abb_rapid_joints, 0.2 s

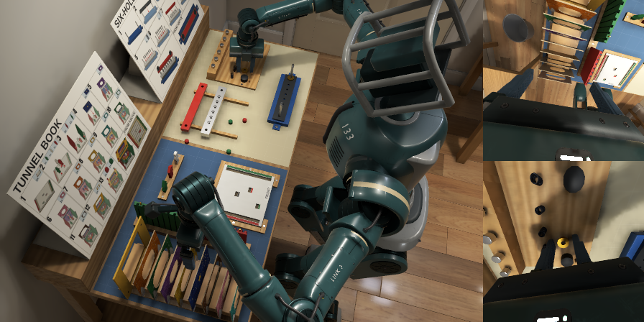R joints 81 65 -95 91 -94 76 -77, 465 -386 820, 0 1 -100, -97 -24 0, 33. L joints 113 72 -86 105 -75 114 -144, 384 372 1084, -1 0 -100, 0 -100 0, 110. Torso joints 349. Base. Camera 223 770 2067, 11 -53 -84, -97 -26 4
T_ROB_R: MoveAbsJ [80.5,65.3,-94.6,91.4,-93.8,76.5,-77.2], vmax, fine, tool0;
T_ROB_R: g_MoveTo 33.5;
T_ROB_L: MoveAbsJ [113.1,72.2,-85.9,105.1,-75.1,113.6,-143.7], vmax, fine, tool0;
T_ROB_L: g_MoveTo 110.0;
Set_torso [348.7];
Set_base [0.0,0.0,0.0];

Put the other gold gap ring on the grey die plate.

T_ROB_R: MoveAbsJ [80.3,65.4,-94.6,91.4,-93.6,75.9,-77.5], vmax, fine, tool0;
T_ROB_R: g_MoveTo 0.4;
T_ROB_L: MoveAbsJ [113.0,72.0,-86.0,104.9,-75.1,113.6,-143.8], vmax, fine, tool0;
Set_base [-0.1,-0.1,0.0];
